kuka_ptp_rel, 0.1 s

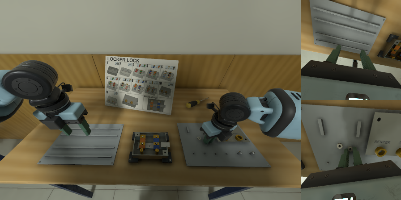R joints 126 57 -106 121 89 -80 48, 434 -258 19, 0 0 -100, 27 -96 0, 14. L joints 126 60 -85 125 100 -97 66, 411 261 126, 0 0 -100, 0 -100 0, 60. Torso joints 382. Base. Head 0 40. Camera 208 0 444, 77 0 -64, 0 -100 0

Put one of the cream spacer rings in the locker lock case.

R: PTP_REL {A1 0.83, A2 0.19, A3 0.73, A4 0.23, A5 1.06, A6 -1.02, A7 -0.09}
R: GRIP(10.7)
